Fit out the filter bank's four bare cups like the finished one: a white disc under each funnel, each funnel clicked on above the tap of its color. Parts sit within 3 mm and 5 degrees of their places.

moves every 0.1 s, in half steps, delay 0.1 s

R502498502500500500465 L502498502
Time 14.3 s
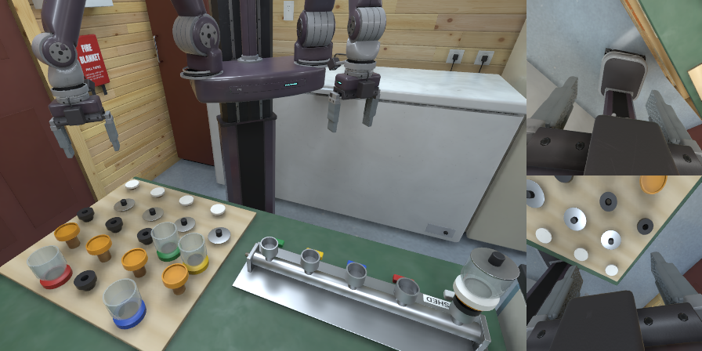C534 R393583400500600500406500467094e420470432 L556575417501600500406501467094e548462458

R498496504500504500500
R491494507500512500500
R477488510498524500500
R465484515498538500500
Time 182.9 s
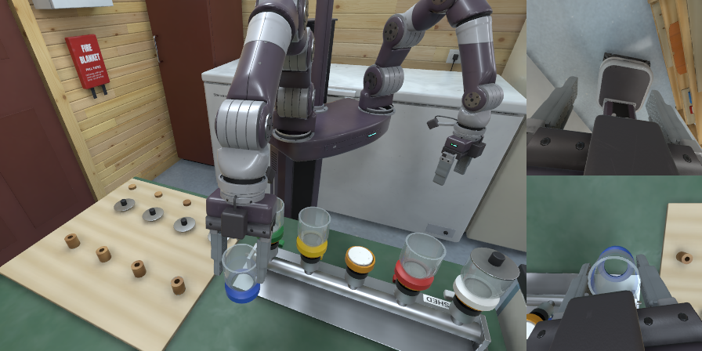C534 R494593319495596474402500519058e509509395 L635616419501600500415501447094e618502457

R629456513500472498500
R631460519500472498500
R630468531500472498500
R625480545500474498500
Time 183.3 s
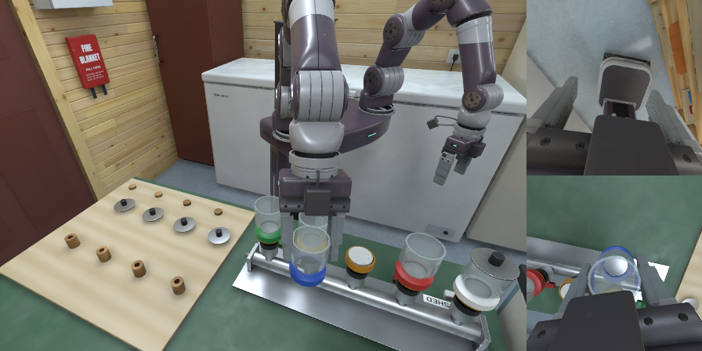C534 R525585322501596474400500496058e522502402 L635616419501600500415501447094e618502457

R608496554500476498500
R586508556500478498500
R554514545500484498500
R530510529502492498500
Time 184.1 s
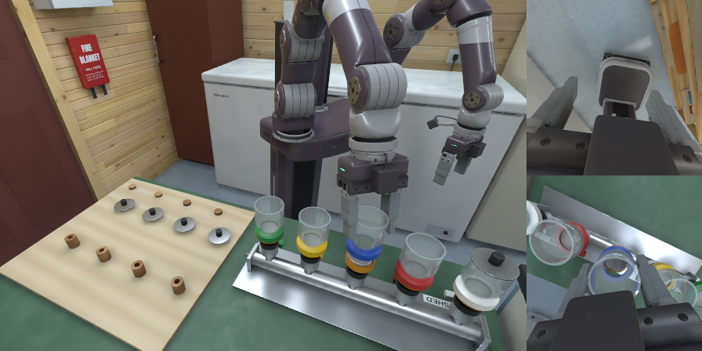C534 R544587334506596474402501480058e529499409 L635616419501600500415501447094e618502457

R500498502
R500508502
R500518502
R500520502
R500518502
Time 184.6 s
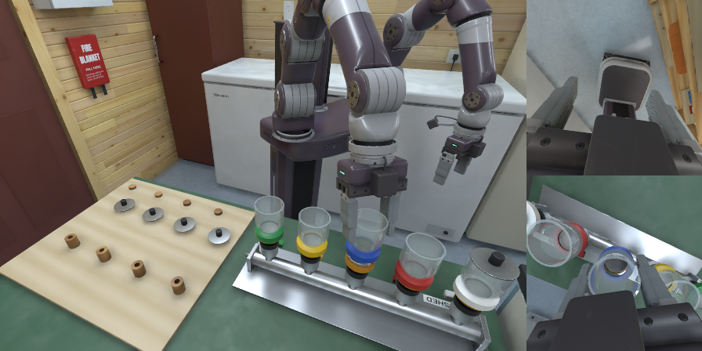C534 R544589334506597475402501480058e529500408 L635616419501600500415501447094e618502457

R500518504
R500516504
R500512502
R500506502
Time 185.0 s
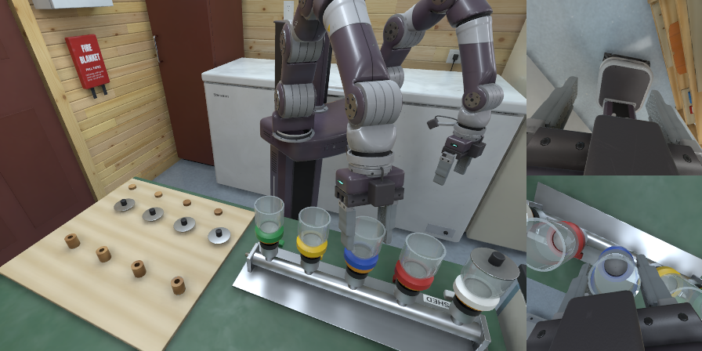C534 R544593334506596474402501480058e529501406 L635616419501600500415501447094e618502457

hold
hold
R500506502
R500514502
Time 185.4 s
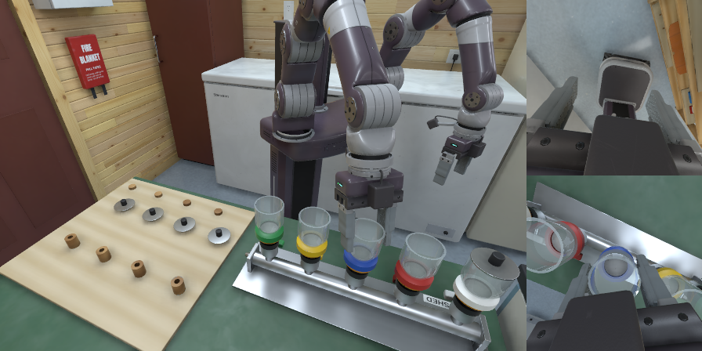C534 R544594334506596474402501480058e529501406 L635616419501600500415501447094e618502457

R498520504500500500500
R498526504
R498528504
R498528504
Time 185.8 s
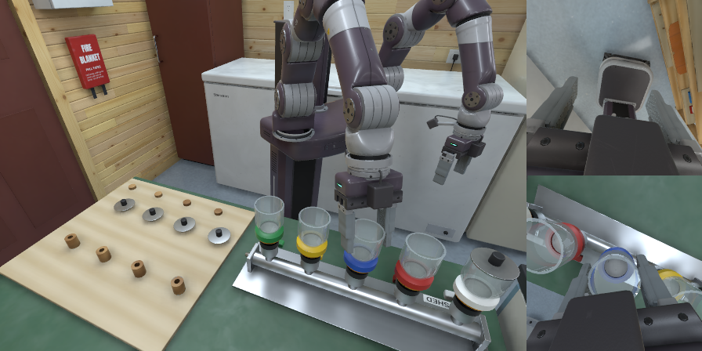C534 R545594333507596472402501480058e529502406 L635616420501600500415500447094e618502457

R497524506
R497516506
R497506506
R498494504
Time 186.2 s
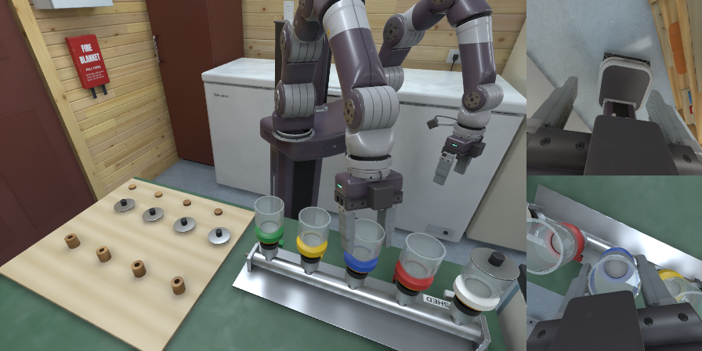C534 R545595333507596473402501480058e529502406 L635616420501600500415501447094e618502457

R498486504
R498478502
R500478504
R500486502
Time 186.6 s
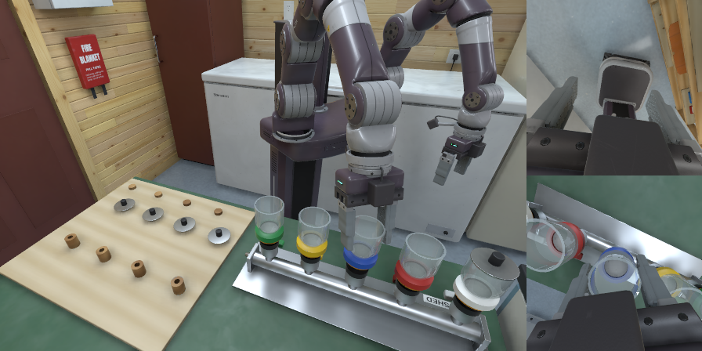C534 R544592334506596474402501480058e529501407 L635616419501600500415501447094e618502457

R500492502
hold
hold
hold
R500506502
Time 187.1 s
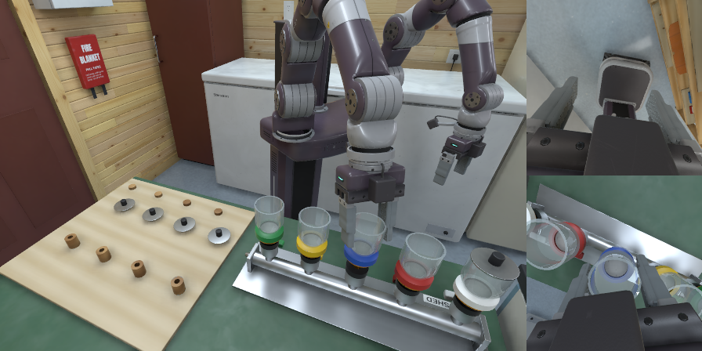C534 R544591334506596474402501480058e529500407 L635616419501600500415501447094e618502457

R500514502
R500516500
R500512502
R500506502
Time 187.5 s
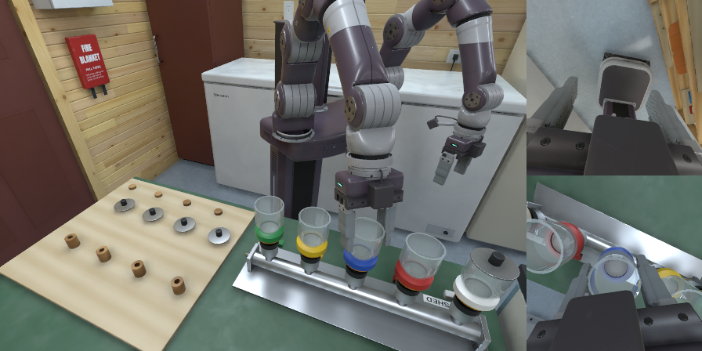C534 R544594333506596474402501480058e529501406 L635616419501600500415501447094e618502457

hold
R500498502
hold
R500498502500500500512
hold
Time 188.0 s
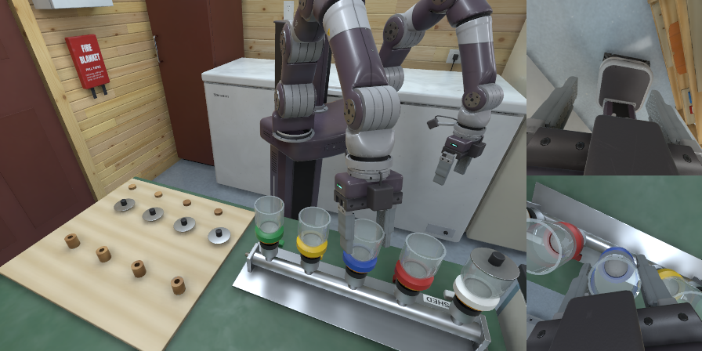C534 R544595333506596474402501480060e529502406 L635616419501600500415501447094e618502457

hold
hold
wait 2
R500484502
R500468502
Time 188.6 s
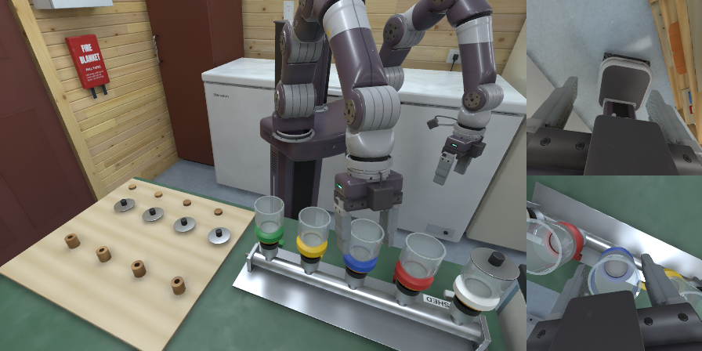C534 R544595334506596474402501480070e529502406 L635616419501600500415501447094e618502457

R500448502
R494436505500502500500
R472434518500508500500
R447442534500516500463
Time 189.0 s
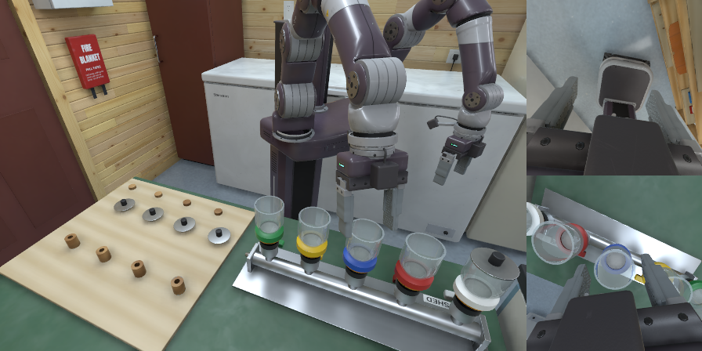C534 R543583334506596474402501481070e528498410 L635616419501600500415501447094e618502457

R417452549500526500500
R396466559502534500500
R386486564502536500500
R382502566502536502500
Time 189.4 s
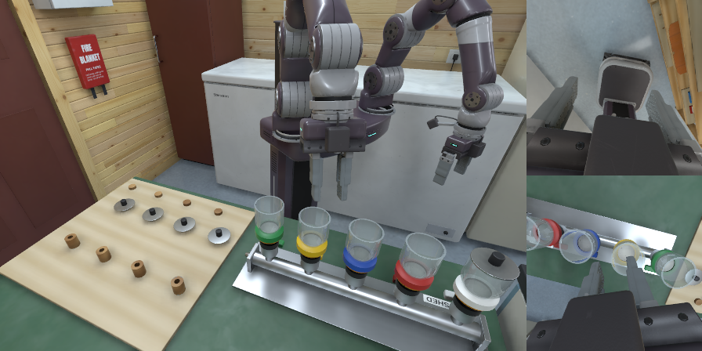C534 R522575346501596473400502504033e521492425 L635616419501600500415501447094e618502457

R382516566502536502500
R384528564502536502500
R384538562502536502500
R386544560502536502500
